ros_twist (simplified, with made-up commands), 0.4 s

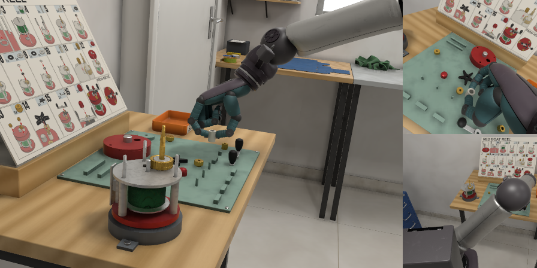R 475 -334 52, 6 30 -95, 98 -19 0, 3, tips 18 33 106, 18 58 108, 6 45 63, -10 43 56, -22 42 51. Base. Camera 588 554 339, -10 -95 -29, -99 8 8

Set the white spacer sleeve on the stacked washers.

twist: {linear: {x: 0.076, y: 0.186, z: 0.095}, angular: {x: -0.01, y: 0.00, z: 0.24}}
gripper: {position: 0.000}
thumb: {thumb_x: 0.000, thumb_y: 0.000, thumb_z: 0.000}
index: {index_x: 0.000, index_y: 0.000, index_z: 0.000}
middle: {middle_x: 0.000, middle_y: 0.000, middle_z: 0.000}
ring: {ring_x: 0.000, ring_y: 0.000, ring_z: 0.000}
little: {little_x: 0.000, little_y: 0.000, little_z: 0.000}
cmd_vel: {linear: {x: 0.000, y: 0.000}, angular: {z: 0.000}}
